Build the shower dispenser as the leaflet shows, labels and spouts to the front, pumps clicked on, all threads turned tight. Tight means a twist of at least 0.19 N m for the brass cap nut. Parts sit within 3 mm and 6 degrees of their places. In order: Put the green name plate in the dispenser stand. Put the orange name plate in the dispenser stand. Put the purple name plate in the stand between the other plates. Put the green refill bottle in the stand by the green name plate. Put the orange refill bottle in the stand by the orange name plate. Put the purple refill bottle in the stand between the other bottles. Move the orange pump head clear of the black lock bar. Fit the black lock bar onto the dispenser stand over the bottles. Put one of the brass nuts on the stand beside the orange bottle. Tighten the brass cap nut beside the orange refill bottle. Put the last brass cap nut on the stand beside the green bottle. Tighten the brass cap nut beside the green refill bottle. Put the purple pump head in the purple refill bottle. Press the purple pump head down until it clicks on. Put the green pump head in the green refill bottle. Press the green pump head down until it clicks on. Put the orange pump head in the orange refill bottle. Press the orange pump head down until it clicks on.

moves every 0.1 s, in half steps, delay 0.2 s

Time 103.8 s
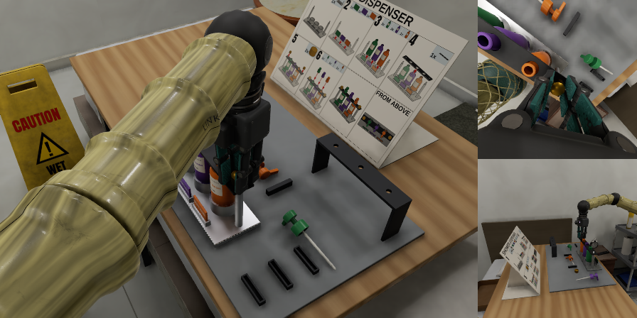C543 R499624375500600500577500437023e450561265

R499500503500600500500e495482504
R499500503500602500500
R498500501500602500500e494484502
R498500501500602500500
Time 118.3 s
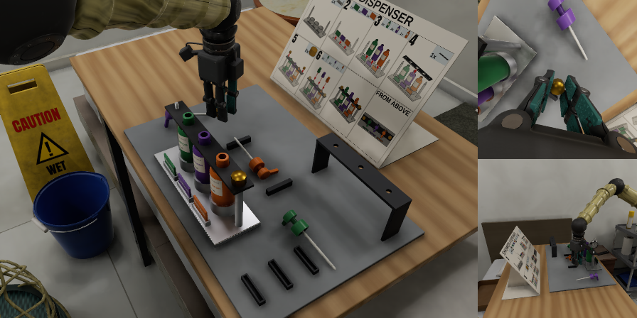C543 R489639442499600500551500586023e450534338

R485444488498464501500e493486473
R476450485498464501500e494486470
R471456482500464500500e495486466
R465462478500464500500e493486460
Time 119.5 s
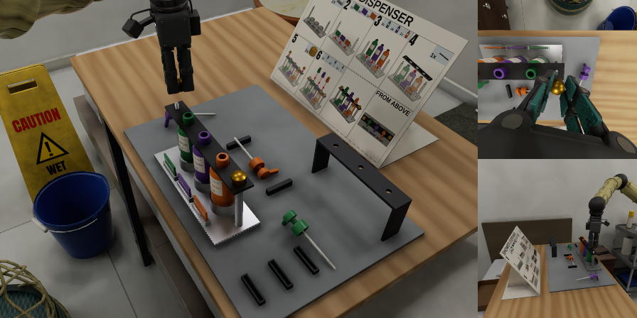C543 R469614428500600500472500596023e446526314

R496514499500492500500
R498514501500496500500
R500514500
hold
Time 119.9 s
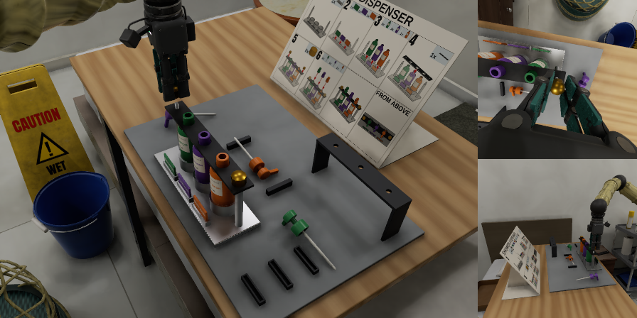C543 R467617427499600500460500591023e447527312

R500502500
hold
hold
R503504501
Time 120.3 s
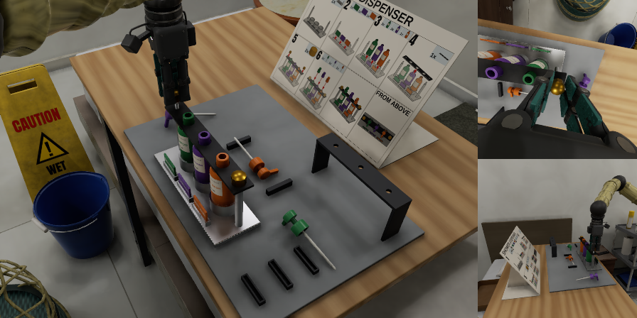C543 R467619427499600499459500591023e447528313

R503506501500502500500
R502508499
R500508500e506510498
R498506501
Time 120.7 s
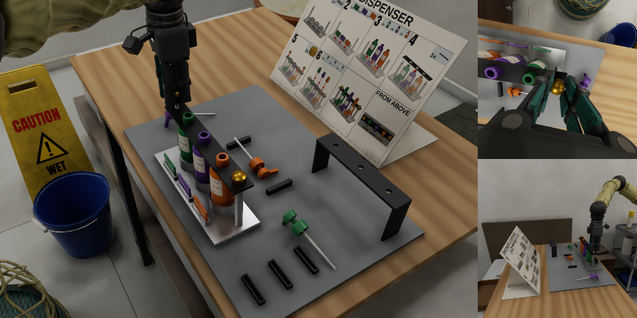C543 R467620427499600499459500591023e448528313

R500508500
R500508500
R498508501
R498506501
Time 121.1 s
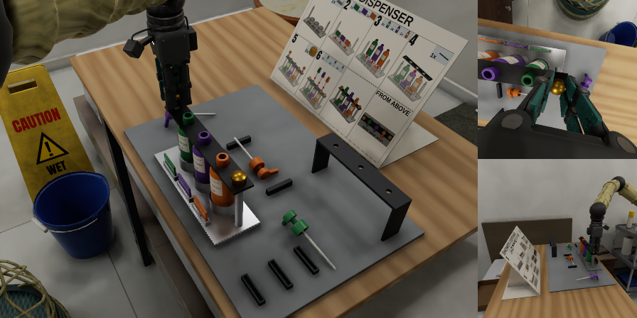C543 R467621427499600500460500591023e448530313

R500504500
hold
hold
R501502502500500500510
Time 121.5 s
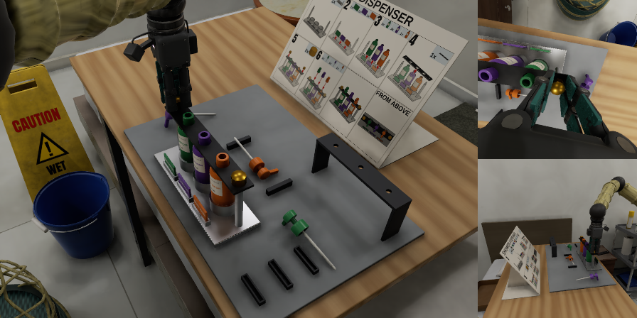C543 R467623427499600500460500591023e449530313

hold
hold
hold
R497500499500476500500
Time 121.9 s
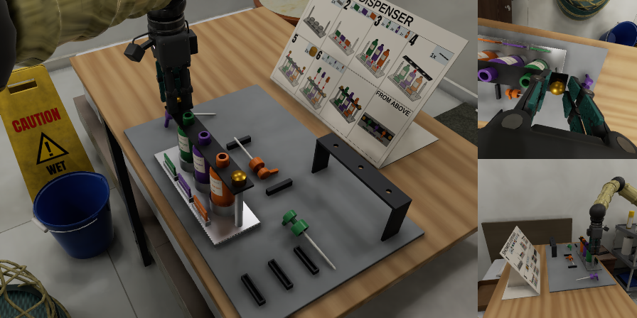C543 R467623427499600499460500591033e449530313

R498500501500432500500e518530485
R500500500500402500500
R502502499501394502500e526546483
R498500501500390500500e527548485
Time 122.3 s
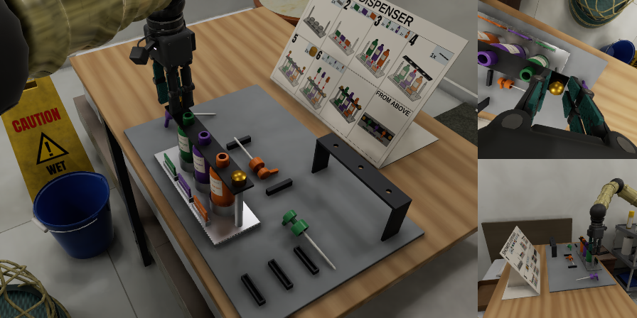C543 R467623427500600500432500573033e451533312

R500500500500390500500
R500500500500392500500e518540490
R498500501500392500500
R500502500500394500500e517540494
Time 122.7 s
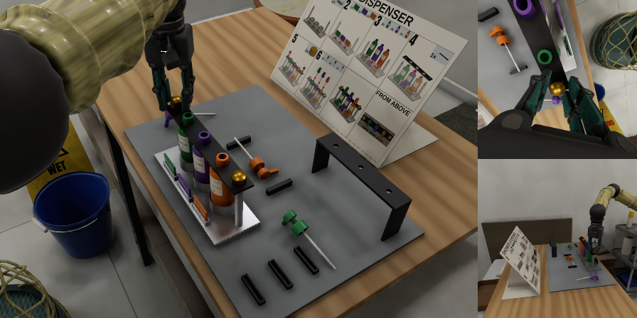C543 R467623427500600500400500500033e456542309

R501500502500394500500
R500500500501394502500e517540494
R498500501500396500500
R498502501500396500500e514534497
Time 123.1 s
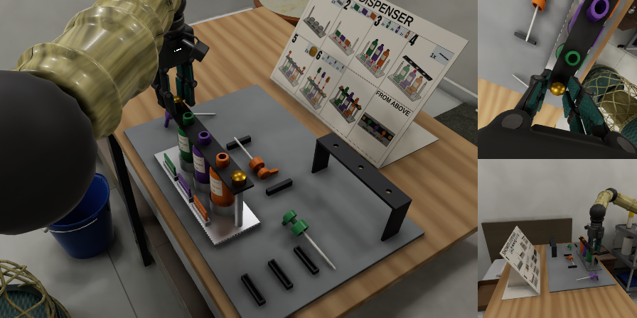C543 R467623427500600500430500429033e459550308

R498500501500396500500
R500500500500398500500e510530499
R500500500500398500500e510534499
R500500500500396500500
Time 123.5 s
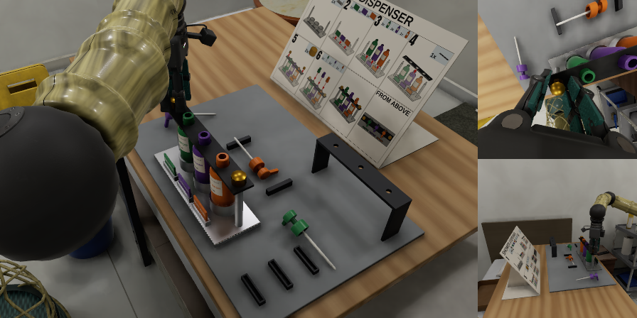C543 R467623427499600500500500400033e462557307

R500500500500396500500e508526499
R498500501500396500500e511532501
R500502500500398500500
R500500500500400500478e507524502
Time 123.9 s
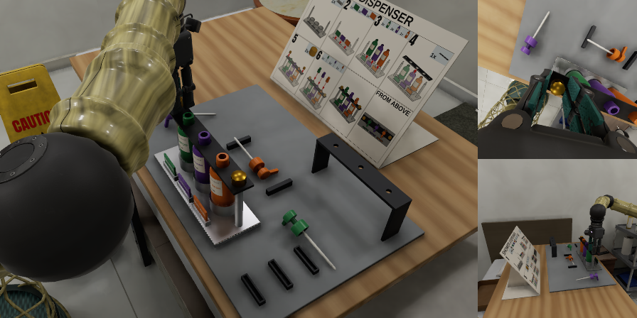C543 R467623427500600500570500429033e464564306

R498498501500434500500
hold
hold
R498500501500504500500
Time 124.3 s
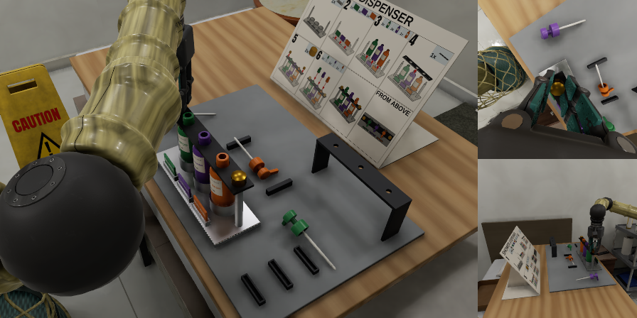C543 R467623427500600500598500479023e465569306

R498500501500538500500
R498500501500578500500e494482502
R498500501498598501500
R500500500500602500500e494480502
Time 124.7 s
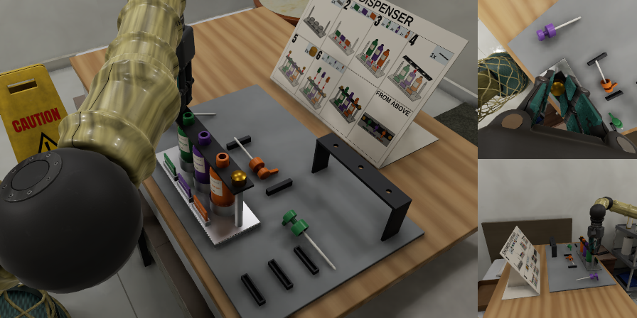C543 R467623427500600500592500460022e465567306

R498500501500604500500
R500500500500602500500e492474503
R498500501500602500500
R499500503500602500500e491474503
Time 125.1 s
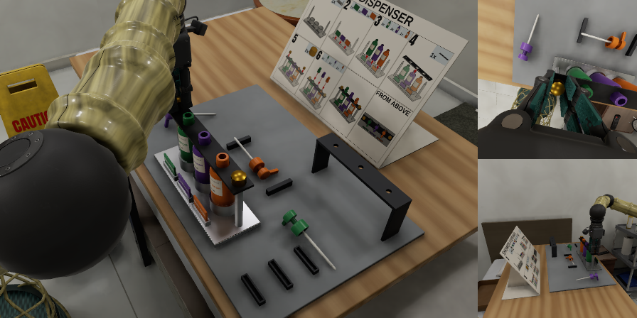C543 R467623427499600500538500408022e464562306

R499500503498602501500
R500500500500606500500e489470504
R498500501500608500500e489470504
R500500500498608501500e489470506
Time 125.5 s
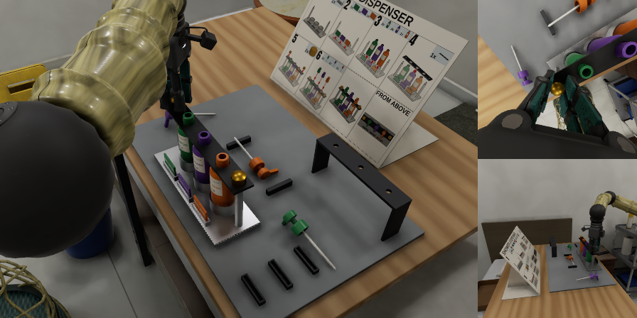C543 R467623427499600500463500407022e461556307

R499500503498608501500
R499500503500608500500e485464507
R499500503500608500500
R500500500498606501500e482464510
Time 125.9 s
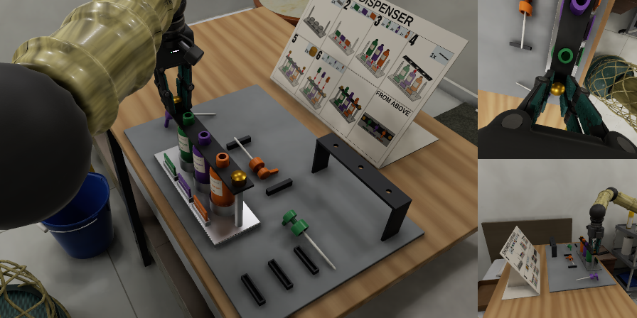C543 R467623427499600500407499463022e458549308

R500500500498608501500
R501500502500606500500e481462513
R499500503500606500500e482462515
R499500503500608500500e478458516
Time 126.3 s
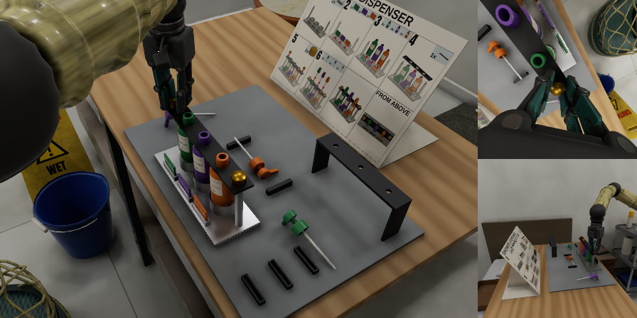C543 R467623427499600500409499541022e454540309

R501500502500610500500e474456517
R501500502500608500500
R501500502500608500500e470454523
R499500503500608500500
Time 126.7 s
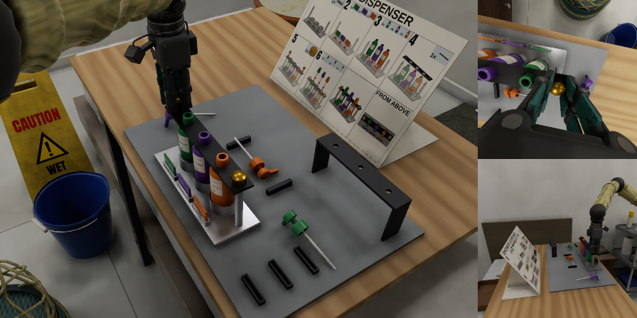C543 R467623427499600500467500594022e450531313

R499498503500608500500e466452526
R499498503500608500500
R499498503500606500500e460452532
R499498503500606500500
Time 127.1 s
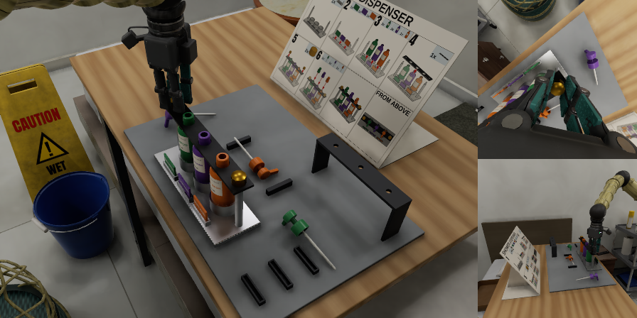C543 R467623427499600500545500589022e442521318

R499498503500608500500e452452541
R499498503500608500500e453454543
R499498503500584500500
R499498503500540500500
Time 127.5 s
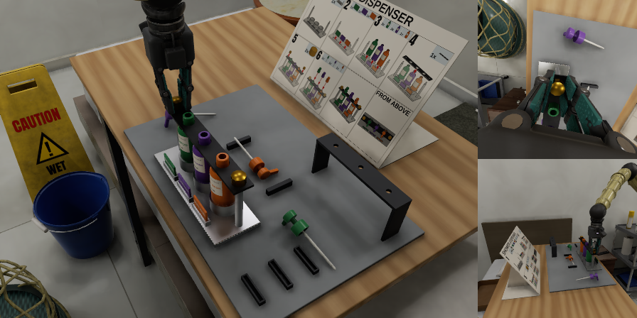C543 R467624427499600500595501530022e433510326

R499498503500510500500
hold
hold
R499498503500498500511
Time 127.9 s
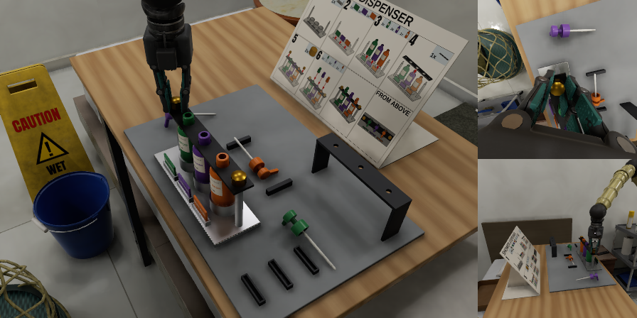C543 R467624427499600500600501501022e427505331

hold
hold
hold
R500500500500476500500e515514487
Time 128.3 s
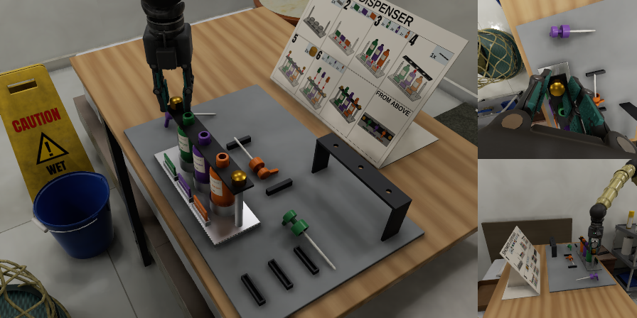C543 R467623427499600500600501502033e427505331

R500500500500432500500e535534467
R501500497500404500500e549546456
R501502497500394500500e551550458
R500502500500394500500e549552463
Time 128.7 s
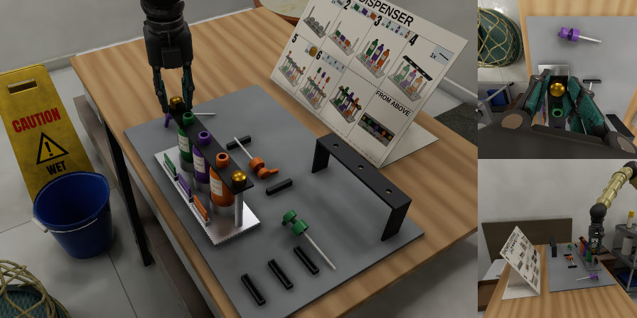C543 R467623427500600500594500534033e431508327

R499500503500392500500e544554467
R500500500500392500500e541552470
R500500500500392500500e537552473
R500500500498394501500e535550478
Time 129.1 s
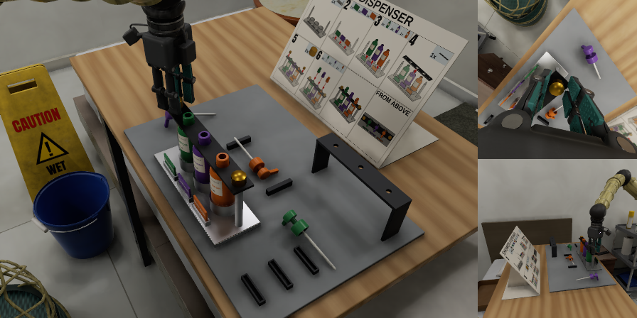C543 R467623427500600500540500592033e441519319

R498502501498394501500
R500502500500392500500e530546482
R498500501501392502500e530550482
R500500500501394502500e527546485
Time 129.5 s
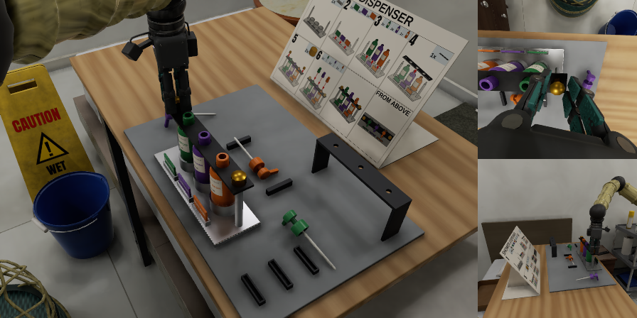C543 R467623427500600500462500592033e448530314

R500502500500394500500e523542488
R498500501500394500500e522542489
R498500501500394500500
R500500500500392500500e518540492
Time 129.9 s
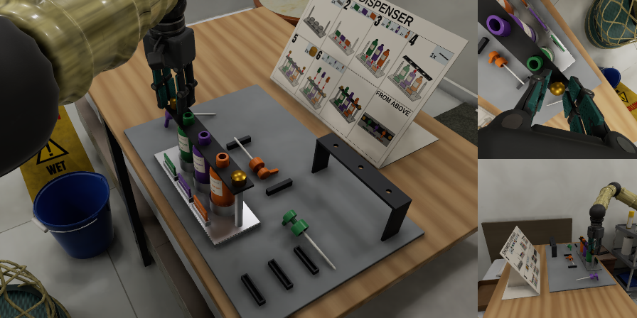C543 R467623427499600500407499537033e454540310

R499500503500392500500
R500502500500394500500e516538492
R500500500500394500500e516538492
R500500500500392500500
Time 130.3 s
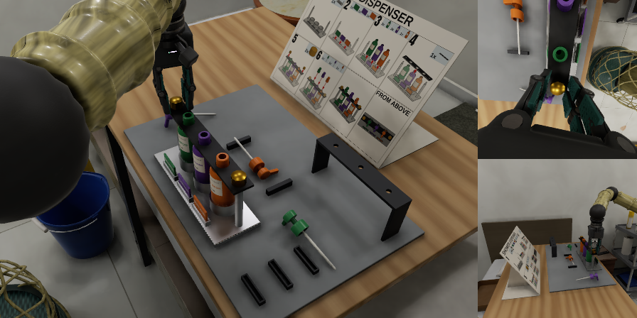C543 R467623427499600500409499458033e458548308

R500500500500392500500e513534496
R498500501500394500500
R498502501501398502500e512534498
R499500503500398500500
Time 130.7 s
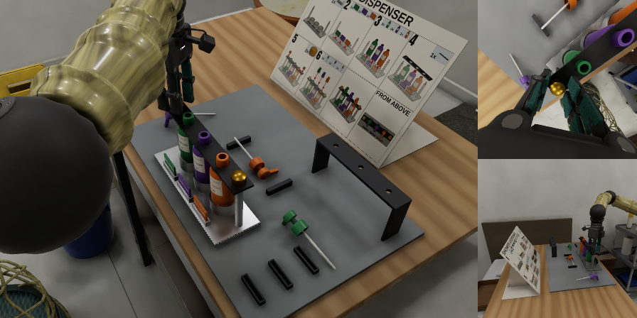C543 R467623427500600500468500405033e461555307

R500500500500398500500e510532499
R500498500500398500500
R500502500500398500500e508530499
R500500500500396500500
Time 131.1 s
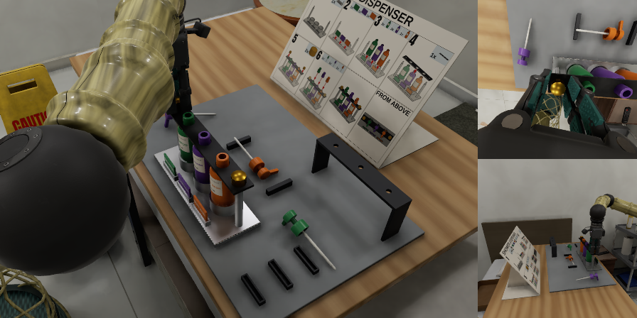C543 R467623427499600500542500409033e463562307

R498500501501398502500e508528497
R500500500500410500478
R500502500500444500500
hold
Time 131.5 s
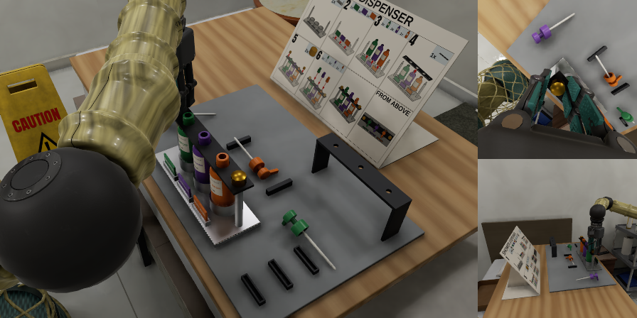C543 R467623427499600500593501463033e465568306

hold
R498500501500510500500e501504504
R498500501500548500500e499496503
R498500501500584500500
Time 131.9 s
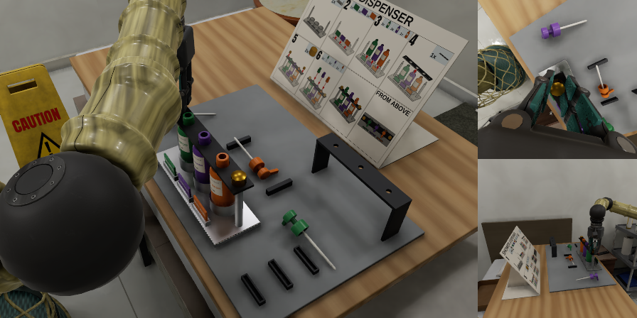C543 R467623427499600500598501478023e465569306

R498500501500600500500e494476500
R498500501500602500500
R498500501500602500500e492476503
R498500501500604500500e492478503
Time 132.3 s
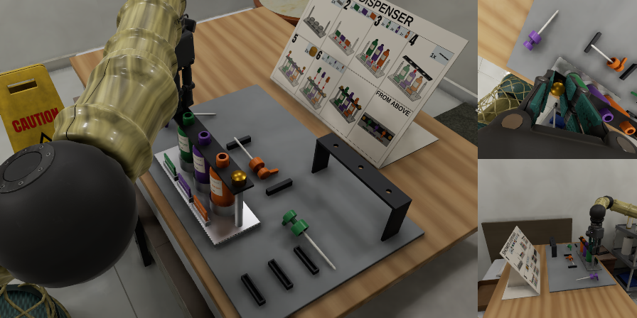C543 R467623427499600500568500426023e464566306

R500500500500602500500
R498500501500604500500e491470503
R498500501498604501500e492476503
R498500501498606501500
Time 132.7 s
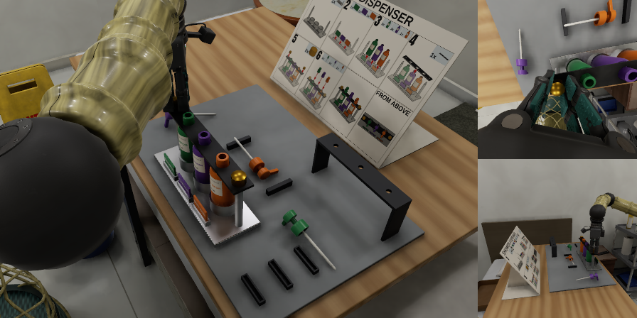C543 R467624427499600500497500400023e462560306

R498500501500606500500e487466506
R498500501500608500500e489472506
R500500500498608501500
R498500501498606501500e486464509
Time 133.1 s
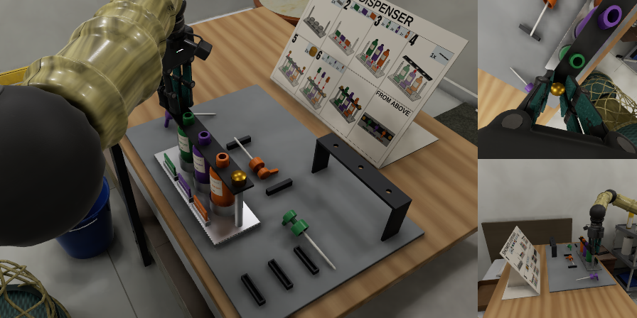C543 R467624427499600500427500432023e460553307

R499500503498606501500e486466509
R499500503500608500500e482464510
R500498500500608500500
R500498500498606501500e481460513
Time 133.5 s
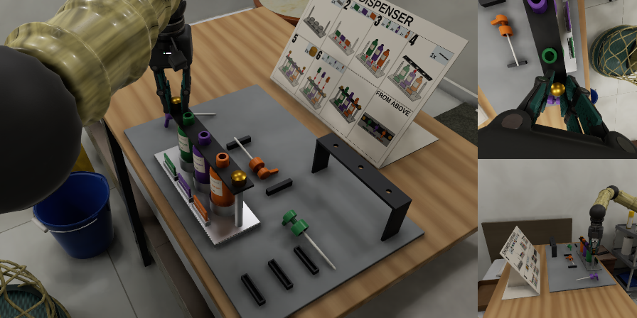C543 R467624427499600500400499506023e457546308

R500498500498608501500
R499498503500608500500e478458516
R499498503500608500500
R501498502500608500500e472456518
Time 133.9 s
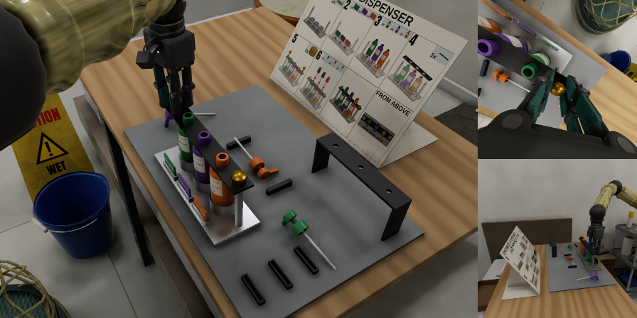C543 R467624427499600500435500576023e453536311

R501498502500606500500e473458520
R501498502500608500500e470454523
R499498503500608500500e465450526
R499498503500608500500e461450530
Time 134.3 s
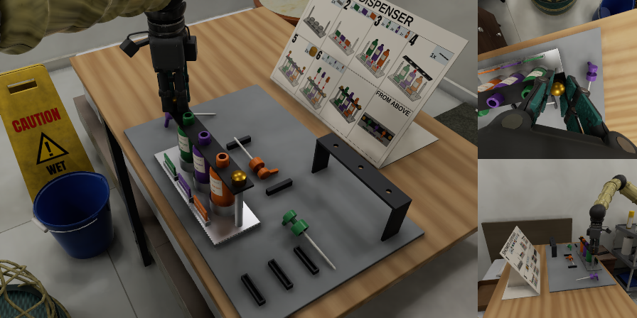C543 R467624427499600500510500600023e447527314

R499498503500608500500e458450533
R499498503500606500500e457450535
R499498503500608500500e454450540
R499498503500606500500e451450544
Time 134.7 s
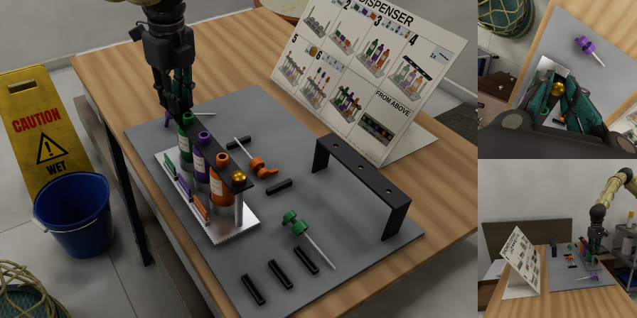C543 R467624427499600500579500562023e439516321

R499498503500574500500
R499498503500532500500
hold
R501496502500500500500
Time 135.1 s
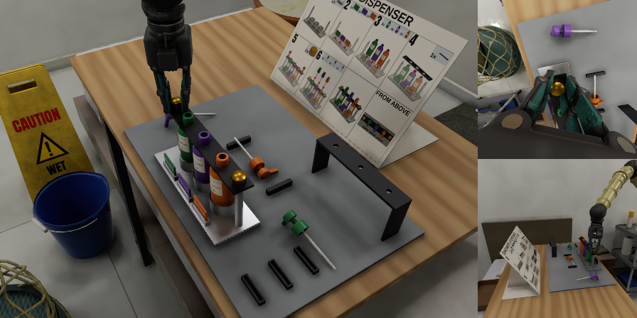C543 R467624427499600500600501503023e429507329

R501496502500500500510
hold
hold
hold
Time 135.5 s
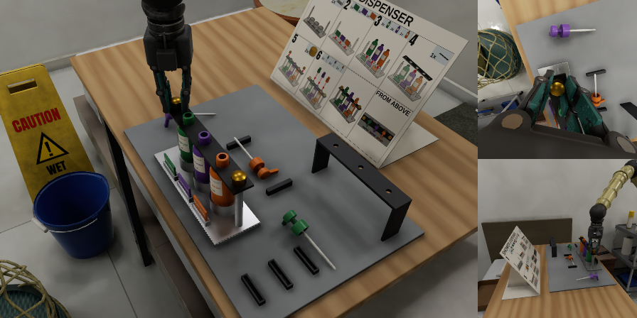C543 R467624427499600500600501501030e429506330

R497502499500498500500
R498502501500466500500e520518483
R500500500500424500500e541540465
R502500499500400500500e549550458
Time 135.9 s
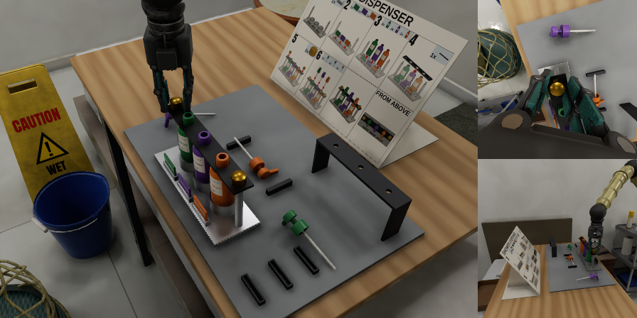C543 R467624427500600500600500505033e429506329

R500500500500392500500e550552460
R498500501500392500500e545552464
R500502500500392500500e542552469
R500502500500394500500e539552472
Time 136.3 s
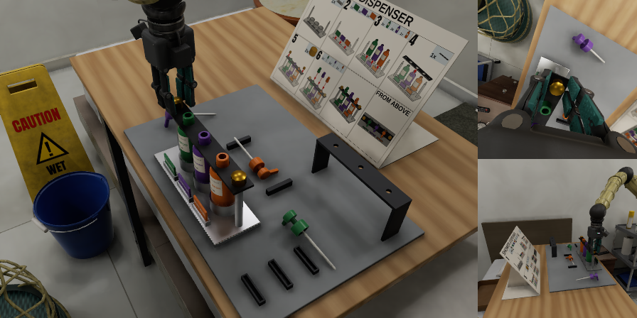C543 R467624427499600500570500571033e438515321

R500500500500394500500e536550475
R498500501500394500500e533550479
R498500501500394500500
R498502501500392500500e528548484
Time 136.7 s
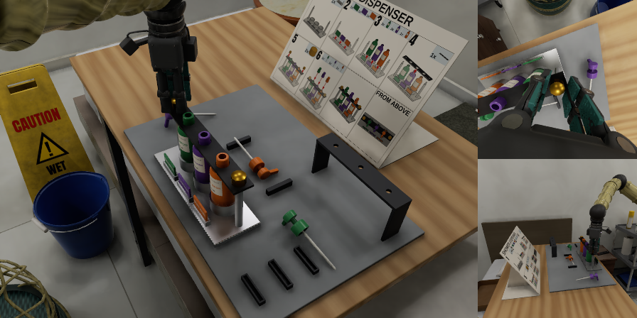C543 R467624427499600500498500600033e447526315

R500500500500392500500
R500500500498392501500e525546487
R498500501500392500500
R501502502500392500500e522544489
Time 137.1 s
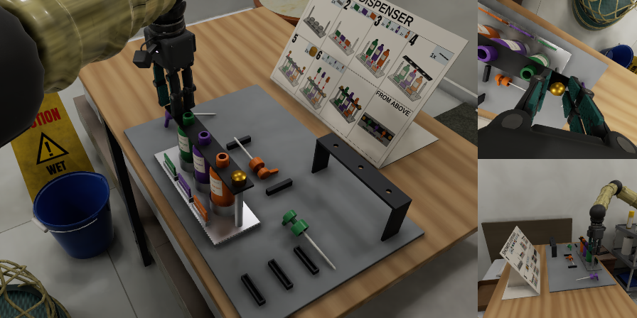C543 R467624427499600500426500568033e452536311

R500500500500392500500
R500500500500394500500e519542494
R498500501500394500500
R500502500500392500500e515538495
